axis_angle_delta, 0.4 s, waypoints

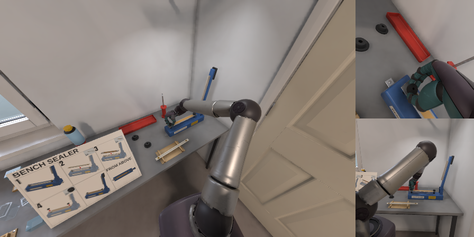R 640 -5 835, 0 0 -100, 75 66 -1, 17, tips 15 30 124, 24 62 126, 7 63 125, -10 42 56, -22 42 51. Base. Camera 23 128 1461, 71 -22 -67, -29 -96 0

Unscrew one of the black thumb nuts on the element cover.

position: -0.1 0.0 0.0; rotation: 0.59 0.71 0.39 0.3; gripper: 2.0; thumb: 0.0 -0.3 0.0; index: 0.0 0.3 0.0; middle: 0.0 0.2 0.0; ring: 0.0 0.0 0.0; little: 0.1 -0.1 0.1
base: 0.0 0.0 0.0
